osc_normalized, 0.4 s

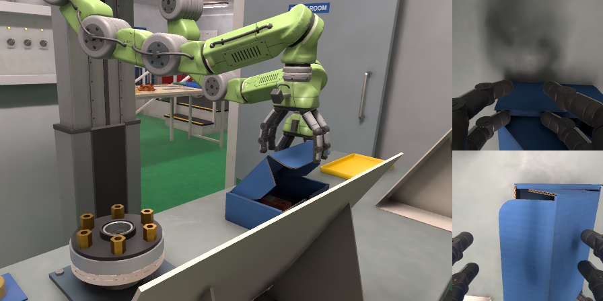R 650 -24 1065, 5 0 -100, -100 -1 -5, 110, tips 19 -63 147, 18 63 147, -18 63 147, -18 -63 147. L 572 156 963, 0 -14 -99, 100 -1 0, 30, tips 18 23 146, 18 -23 147, -18 -26 147, -18 23 146. Base. Camera 985 -712 1269, -58 77 -27, 79 61 5

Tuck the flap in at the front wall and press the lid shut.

[-0.001, -0.009, -0.184, 0.001, -0.005, -0.007, -0.70, 0.000, 0.016, 0.004, 0.000, -0.022, 0.004, 0.000, -0.027, 0.007, 0.000, 0.022, 0.004, -0.006, 0.000, -0.053, 0.000, 0.000, 0.000, 0.53, 0.000, 0.000, 0.000, 0.000, 0.000, 0.000, 0.000, 0.017, -0.002, 0.000, 0.000, 0.000, 0.000, 0.000, 0.000]
